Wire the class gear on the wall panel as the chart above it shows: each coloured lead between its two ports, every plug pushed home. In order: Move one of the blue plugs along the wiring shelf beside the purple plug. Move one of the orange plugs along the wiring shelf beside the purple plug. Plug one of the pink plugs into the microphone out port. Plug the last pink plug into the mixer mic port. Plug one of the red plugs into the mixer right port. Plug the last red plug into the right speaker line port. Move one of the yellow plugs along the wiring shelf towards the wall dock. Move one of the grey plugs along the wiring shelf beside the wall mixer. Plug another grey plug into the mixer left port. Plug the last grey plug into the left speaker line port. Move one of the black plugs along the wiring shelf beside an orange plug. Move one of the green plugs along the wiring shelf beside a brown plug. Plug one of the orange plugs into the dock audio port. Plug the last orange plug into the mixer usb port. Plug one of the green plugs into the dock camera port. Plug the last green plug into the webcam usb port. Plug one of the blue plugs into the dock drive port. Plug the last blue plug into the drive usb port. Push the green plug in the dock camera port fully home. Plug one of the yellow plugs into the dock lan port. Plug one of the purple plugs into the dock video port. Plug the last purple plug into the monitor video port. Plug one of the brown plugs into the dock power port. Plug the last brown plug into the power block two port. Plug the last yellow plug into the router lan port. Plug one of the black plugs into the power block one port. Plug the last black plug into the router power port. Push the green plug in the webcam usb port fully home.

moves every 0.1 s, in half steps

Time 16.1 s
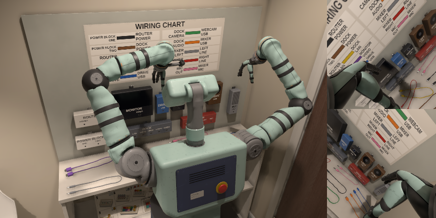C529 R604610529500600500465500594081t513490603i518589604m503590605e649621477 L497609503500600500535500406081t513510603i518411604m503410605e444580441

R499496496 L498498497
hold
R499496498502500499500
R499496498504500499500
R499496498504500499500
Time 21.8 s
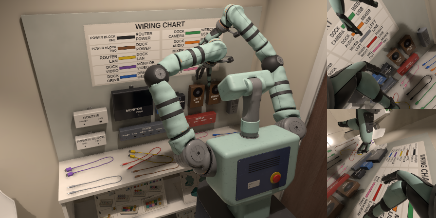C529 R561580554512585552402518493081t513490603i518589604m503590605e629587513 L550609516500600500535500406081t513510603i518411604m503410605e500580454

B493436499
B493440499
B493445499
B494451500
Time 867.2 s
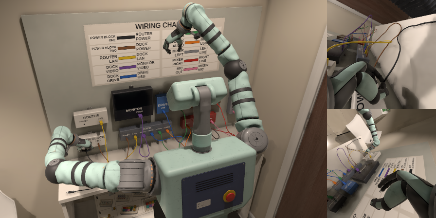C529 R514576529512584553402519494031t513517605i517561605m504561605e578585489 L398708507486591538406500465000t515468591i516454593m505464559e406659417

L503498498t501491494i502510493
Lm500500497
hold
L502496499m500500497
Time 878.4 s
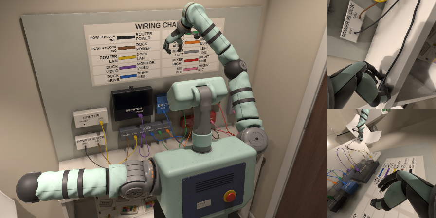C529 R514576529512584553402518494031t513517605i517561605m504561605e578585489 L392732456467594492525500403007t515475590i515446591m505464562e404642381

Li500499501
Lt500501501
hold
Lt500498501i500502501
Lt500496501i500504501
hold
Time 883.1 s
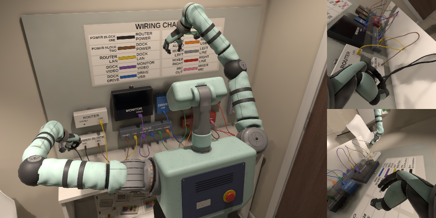C529 R514576529512584553402519494031t513517605i517561605m504561605e578585489 L393685485477595519435500424000t515469590i516453591m505462553e403633390

L516456530500534500500
L515458533500534500500
L517464542500534500500
L521472549500532500500
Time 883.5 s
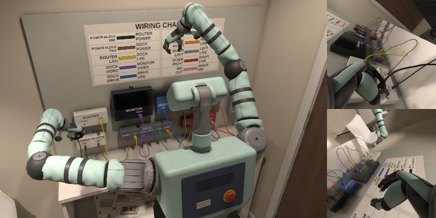C529 R514576529512584553402519494031t513517605i517561605m504561605e578585489 L396678494484596525417501444000t515469590i516453591m505462553e402639401

L523480552500530500500
L523486552500526500500
L521490544501520502500
L517492532501516502500
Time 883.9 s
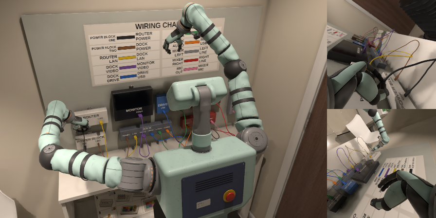C529 R514576529512584553402519494031t513517605i517561605m504561605e578585489 L400675505489596527408501460000t515469590i516453591m505462553e404643417

L513494523500512500500
L510494515498508501500
L507494507t501488494i503513491
L504496502501500502500t501492497i502510494m500500499
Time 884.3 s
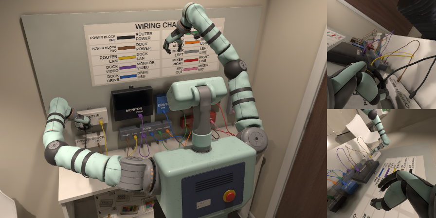C529 R514576529512584553402519494031t513517605i517561605m504561605e578585489 L402675508490596527406500465000t515469590i516453591m505462553e406643423

Lt501494498i502508495
Lt501494497
hold
L503496498
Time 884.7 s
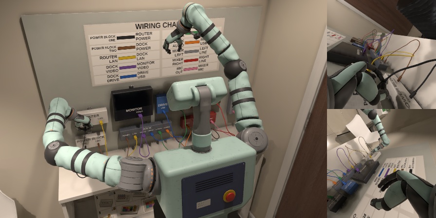C529 R514576529512584553402519494031t513517605i517561605m504561605e578585489 L402675508490596528406500465000t515470590i518453592m505462552e406643423

hold
hold
hold
hold
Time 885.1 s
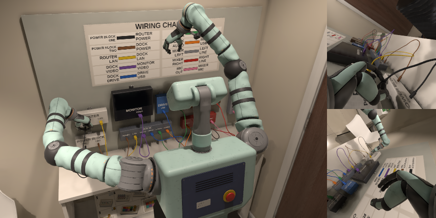C529 R514576529512584553402519494031t513517605i517561605m504561605e578585489 L402675508490596528406500465000t515470590i518453591m505462552e406643423

hold
hold
L501496502
L498496504
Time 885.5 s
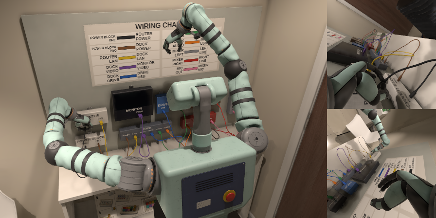C529 R514576529512584553402519494031t513517605i517561605m504561605e578585489 L402675509490596528406500465000t515470590i518453591m505462552e406643423

L498494504
L498494504
L498496504
L498496501
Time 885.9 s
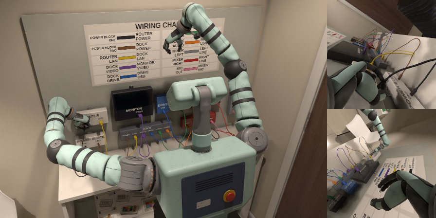C529 R514576529512584553402519494031t513517605i517561605m504561605e578585489 L400675510490596528406500465000t515470590i518453591m505462552e407643425

hold
hold
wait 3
L504496499
L503494501
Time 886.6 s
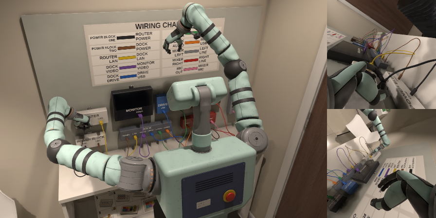C529 R514576529512584553402519494031t513517605i517561605m504561605e578585489 L400675510490596528406500465000t515470590i518453591m505462552e407643425

L503492501
L504494502t503493497i500508494m500500501
L502496503
L501496502
